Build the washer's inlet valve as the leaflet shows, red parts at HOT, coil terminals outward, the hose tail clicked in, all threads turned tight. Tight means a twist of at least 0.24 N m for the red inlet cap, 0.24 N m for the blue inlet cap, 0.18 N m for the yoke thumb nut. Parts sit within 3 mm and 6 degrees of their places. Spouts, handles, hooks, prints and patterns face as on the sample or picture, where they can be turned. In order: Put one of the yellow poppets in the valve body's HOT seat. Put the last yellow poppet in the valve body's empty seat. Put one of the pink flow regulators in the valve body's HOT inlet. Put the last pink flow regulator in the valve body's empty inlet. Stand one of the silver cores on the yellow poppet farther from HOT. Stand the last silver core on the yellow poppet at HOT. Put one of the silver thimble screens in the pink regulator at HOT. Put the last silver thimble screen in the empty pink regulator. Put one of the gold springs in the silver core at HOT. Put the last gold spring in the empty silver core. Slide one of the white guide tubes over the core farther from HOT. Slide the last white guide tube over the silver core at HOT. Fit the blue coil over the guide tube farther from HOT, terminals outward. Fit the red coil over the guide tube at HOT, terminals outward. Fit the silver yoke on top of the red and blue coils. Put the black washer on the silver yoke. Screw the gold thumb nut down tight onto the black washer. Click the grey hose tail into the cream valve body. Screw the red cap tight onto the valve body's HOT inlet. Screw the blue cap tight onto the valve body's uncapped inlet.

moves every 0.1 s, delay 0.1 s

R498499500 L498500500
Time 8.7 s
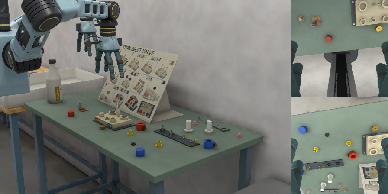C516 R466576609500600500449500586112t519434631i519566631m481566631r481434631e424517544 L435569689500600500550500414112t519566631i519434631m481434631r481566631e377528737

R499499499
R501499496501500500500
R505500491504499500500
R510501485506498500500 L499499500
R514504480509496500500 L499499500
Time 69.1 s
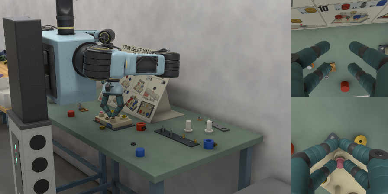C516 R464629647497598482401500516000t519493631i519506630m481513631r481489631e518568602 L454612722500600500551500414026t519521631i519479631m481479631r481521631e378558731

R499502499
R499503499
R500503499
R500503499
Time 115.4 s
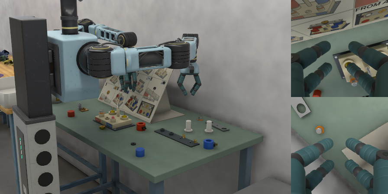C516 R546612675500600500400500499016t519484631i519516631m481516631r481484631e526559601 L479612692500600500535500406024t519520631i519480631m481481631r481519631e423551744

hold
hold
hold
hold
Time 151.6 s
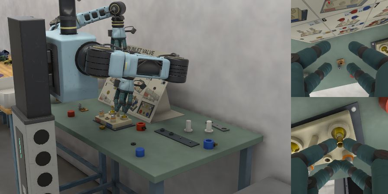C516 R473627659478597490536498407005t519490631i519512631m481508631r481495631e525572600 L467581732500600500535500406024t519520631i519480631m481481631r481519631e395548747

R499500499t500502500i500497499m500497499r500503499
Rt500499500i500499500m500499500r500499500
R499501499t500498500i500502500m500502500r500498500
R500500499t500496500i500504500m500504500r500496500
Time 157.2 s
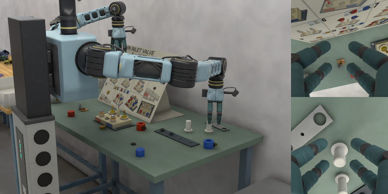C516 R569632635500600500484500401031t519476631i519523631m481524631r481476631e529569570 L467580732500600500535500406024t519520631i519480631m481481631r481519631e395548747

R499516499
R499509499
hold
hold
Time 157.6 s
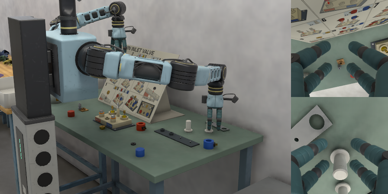C516 R569638635500600500484500401031t519476631i519523631m481524631r481476631e529571571 L467580732500600500535500406024t519520631i519480631m481481631r481519631e395548747

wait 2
R499500499t500505500i500496500m500495500r500505500
R499501499
Rt500505500i500496500
Rt500505500i500496500m500495500r500505500
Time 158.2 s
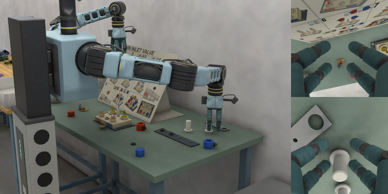C516 R569638635500600500484500401028t519478631i519522631m481522631r481478631e529571570 L467580732500600500535500406024t519520631i519480631m481481631r481519631e395548747

Rt500505500i500496500m500495500r500505500
Rt500505500i500496500
Rt500505500i500496500m500500501r500500501
Rt500505500i500496500m500501500r500499500
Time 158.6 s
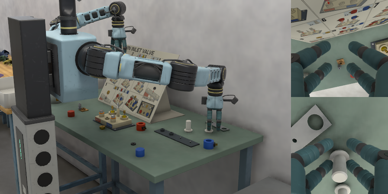C516 R569638635500600500484500401016t519485631i519517631m481517631r481483631e528571570 L467580732500600500535500406024t519520631i519480631m481481631r481519631e395548747

Rt500505500i500496500
Rt500505500i500496500m500500499
Rt500505500i500496500
Rt500505500i500496500
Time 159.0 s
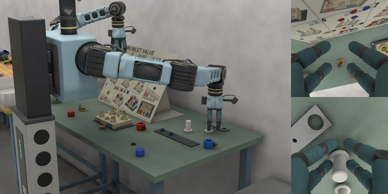C516 R569638635500600500484500401006t519491631i519513631m481518631r481482631e528571570 L467580732500600500535500406024t519520631i519480631m481481631r481519631e395548747

Ri500496500
Rt500502499i500496499m500495499r500506499
R500497499t500501500i500496500m500496500r500505500
R500495499i500495500m500498500r500503500
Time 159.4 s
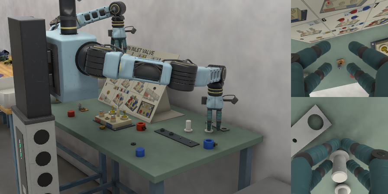C516 R569638635500600500484500401000t519495631i519509631m481517631r481482631e528571570 L467580732500600500535500406024t519520631i519480631m481481631r481519631e395548747

R500490499t501500500i500497500m500499500r500501500e501494501
R499486499t500504498i500496498m500495498r500506498e501492500
R499482499t500504498e501490499
R499481500
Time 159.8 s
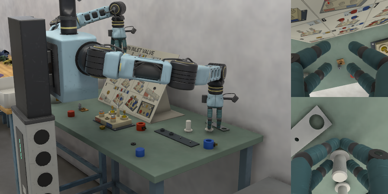C516 R569636635500600500484500401000t519494631i519507632m481517631r481483632e529570570 L467580732500600500535500406024t519520631i519480631m481481631r481519631e395548747

R499484500r500506498
R499489500
hold
R499497499
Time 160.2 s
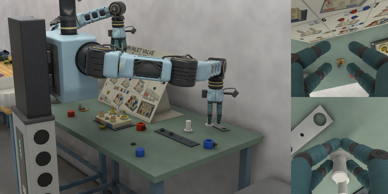C516 R569631635500600500484500401000t519495631i519508631m481517631r481484632e529568570 L467580732500600500535500406024t519520631i519480631m481481631r481519631e395548747

hold
hold
hold
R499494500
R498488500
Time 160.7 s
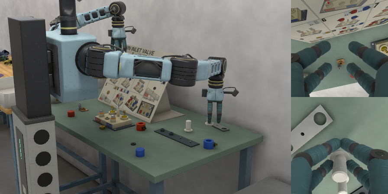C516 R569630635500600500484500401000t519495631i519508631m481517631r481484631e529567570 L467580732500600500535500406024t519520631i519480631m481481631r481519631e395548747

R491478502
R483470504
R467469508
R452472512t500502499
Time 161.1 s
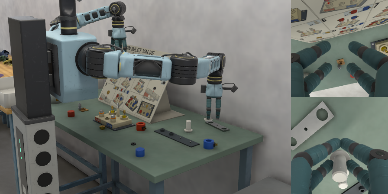C516 R567625635500600500484500401000t519495631i519508631m481517631r481484631e529565569 L467580732500600500535500406024t519520631i519480631m481481631r481519631e395548747

R440481515
R434489517
R432495517i500497498
R431497518
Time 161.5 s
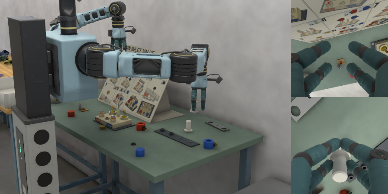C516 R553618639500600500484500401000t519495631i519508631m481517631r481484631e529563567 L467580732500600500535500406024t519520631i519480631m481481631r481519631e395548747

R430499518
R429499518
R429500518
R429500518
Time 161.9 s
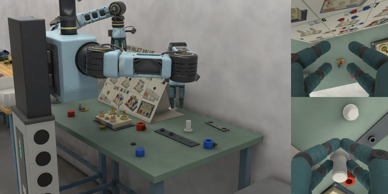C516 R529617646501600500484500401000t519495631i519508630m481517631r481484631e529564570 L467580732500600500535500406024t519520631i519480631m481481631r481519631e395548747

R430500518
R430500517
R430501517e497501542
R431501517e494501546
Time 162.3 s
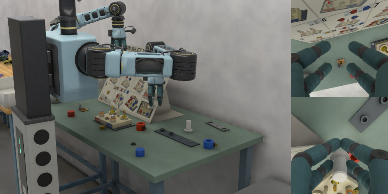C516 R507617653500600500484500401000t519495631i519508630m481517631r481484631e530564580 L467581732500600500535500406024t519520631i519480631m481481631r481519631e395548747

R437502516e492501545
R446504513
R460506509501500500500
R473507506
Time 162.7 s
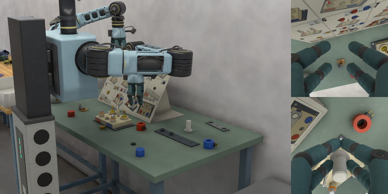C516 R487618658500600500484500401000t519495631i519508630m481517631r481484631e528565594 L467581732500600500535500406024t519520631i519480631m481481631r481519631e395548747

R485505502
hold
hold
hold
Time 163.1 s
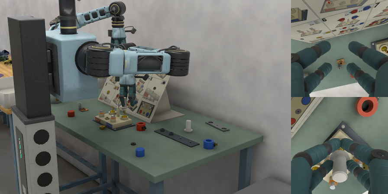C516 R480620660500600500484500401000t519495631i519508630m481517631r481484631e526566599 L467581732500600500535500406024t519520631i519480631m481481631r481519631e395548747

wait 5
R501501498
R501502498
R501504498
R500506499
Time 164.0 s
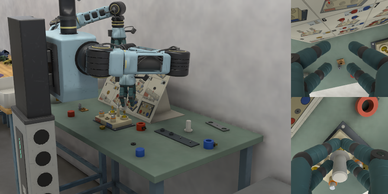C516 R480620660500600500484501401000t519495631i519508630m481517631r481484631e526566599 L467581732500600500535500406024t519520631i519480631m481481631r481519631e395548747

R500510499
R500514499
R500514499
R500511499
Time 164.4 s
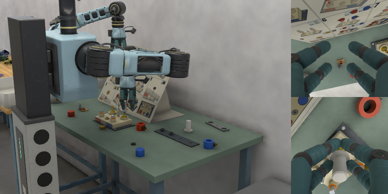C516 R481624660500600500484500401000t519495631i519508630m481517631r481484631e526567599 L467581732500600500535500406024t519520631i519480631m481481631r481519631e395548747

hold
hold
hold
hold
R499502499
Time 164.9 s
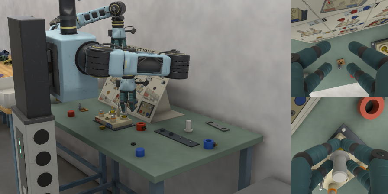C516 R481626660500600500484500401000t519495631i519508630m481517631r481484631e526568599 L467581732500600500535500406024t519520631i519480631m481481631r481519631e395548747

R499504499
R499505499
R499505499
R499505499
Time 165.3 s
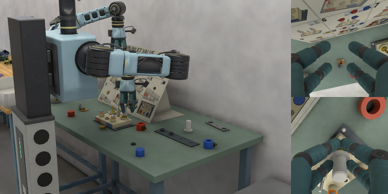C516 R480627660500600500484500401000t519495631i519508630m481517631r481484631e526569599 L467581732500600500535500406024t519520631i519480631m481481631r481519631e395548747

hold
R500503498
R500503498
R500504498
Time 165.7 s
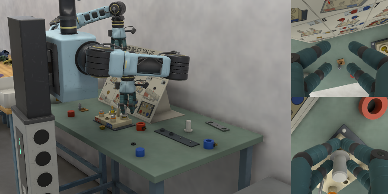C516 R480629660500600500484501401000t519495631i519508630m481517631r481484631e526570599 L467581732500600500535500406024t519520631i519480631m481481631r481519631e395548747

R500505499
R500504499
hold
hold
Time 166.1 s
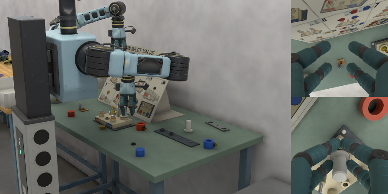C516 R480630660500600500484500401000t519495631i519508630m481517631r481484631e526570599 L467581732500600500535500406024t519520631i519480631m481481631r481519631e395548747

hold
R499500499r500505498
R499501499t500497500i500501500m500498499r500503499
Rt500489500i500509500m500502499r500498499
R500500499t500484500i500514501m500505500r500494500
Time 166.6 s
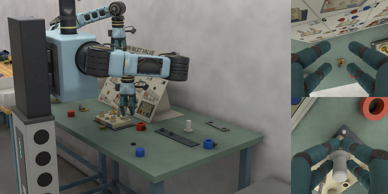C516 R480630660500600500484500401000t519494631i519509630m481517631r481484631e526570599 L467581732500600500535500406024t519520631i519480631m481481631r481519631e395548747

R500497499t500486500
R500493499
R500487499i500503500
R500482499
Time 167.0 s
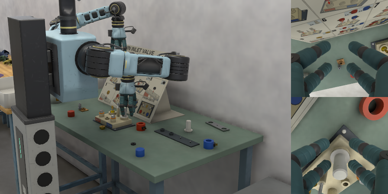C516 R480629660500600501484501401027t519478631i519521631m481521631r481479631e526570599 L467581732500600500535500406024t519520631i519480631m481481631r481519631e395548747

R500478498
R499477498
R499480499
R499485499
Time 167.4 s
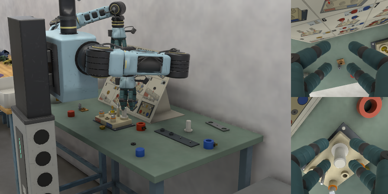C516 R480623660500600501484501401028t519478631i519522631m481522631r481478631e526568599 L467581732500600500535500406024t519520631i519480631m481481631r481519631e395548747

hold
hold
R500498499
hold
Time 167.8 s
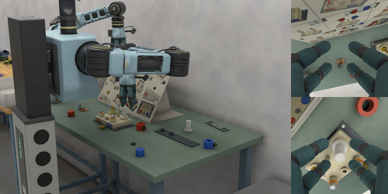C516 R480620660500600500484501401028t519478631i519522631m481522631r481478631e526566599 L467581732500600500535500406024t519520631i519480631m481481631r481519631e395548747

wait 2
R504497497500501501500t500498500i500502500m500502500r500498500
R509494495500502501500
R521493491500504502500
R534494487501506504500
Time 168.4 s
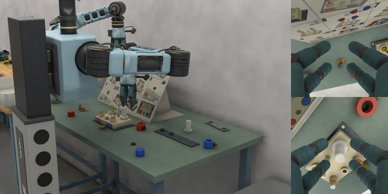C516 R481620660500600500484500401029t519477631i519522631m481522631r481478631e527566598 L467581732500600500535500406024t519520631i519480631m481481631r481519631e395548747

R548495482501508506500
R558497479501510507500
R564498477502511507500
R567499476502511507500
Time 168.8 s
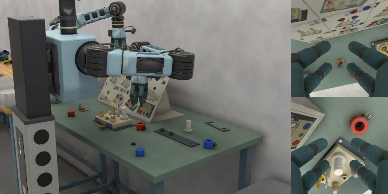C516 R492618656495600501477500403031t519476631i519524631m481523631r481476631e529566585 L467581732500600500535500406024t519520631i519480631m481481631r481519631e395548747

R568500475502511507500
R569500474502511507500
R568502474503511507500
R567505475503511506500
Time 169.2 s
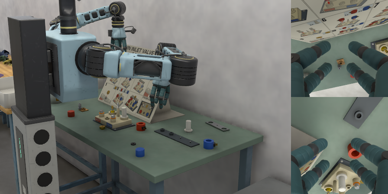C516 R516618648486599505464500407031t519476631i519524631m481523631r481476631e529567569 L467581732500600500535500406024t519520631i519480631m481481631r481519631e395548747

R559511478503510505500
R549516482502509504500
R533518488502506503500
R518517493501504501500
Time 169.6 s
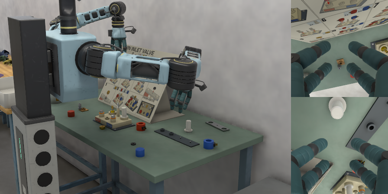C516 R535620641480597510454500411031t519476631i519524631m481523631r481476631e527568561 L467580732500600500535500406024t519520631i519480631m481481631r481519631e395548747

R507512497
hold
R500502499
hold
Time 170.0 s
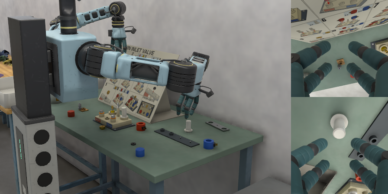C516 R540625639479597512451500413031t519476631i519524631m481523631r481476631e527570560 L467580732500600500535500406024t519520631i519480631m481481631r481519631e395548747

hold
R499502500
R498506500
R498514500
R498520499
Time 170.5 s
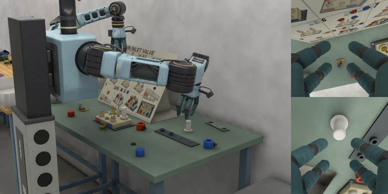C516 R540625639479597512451500413031t519476631i519524631m481523631r481476631e527570560 L467580732500600500535500406024t519520631i519480631m481481631r481519631e395548747

R499525499
R499526499
R499522499
R499516499
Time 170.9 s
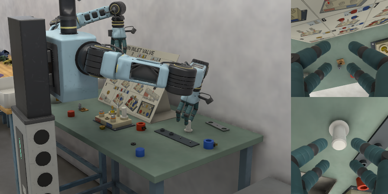C516 R540633639479597512451500413031t519476631i519524631m481523631r481476631e526572561 L467580732500600500535500406024t519520631i519480631m481481631r481519631e395548747

hold
hold
hold
hold
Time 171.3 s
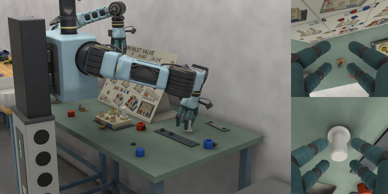C516 R540637639479597512451500413031t519476631i519524631m481523631r481476631e526574561 L467580732500600500535500406024t519520631i519480631m481481631r481519631e395548747

hold
R499500500t500504500i500494500m500495500r500506500
R499501500
Rt500504500
Rt500504500i500494500m500495500r500506500
